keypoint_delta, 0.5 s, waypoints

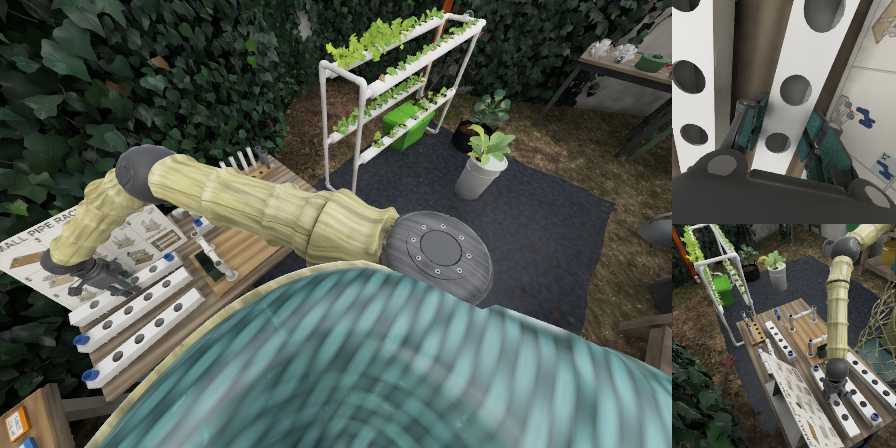R -759 807 268, 0 100 0, -67 0 75, 46. Base. Camera 854, 0 83 55, 100 0 0

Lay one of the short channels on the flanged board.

R526394513493501508506501493 B500500500
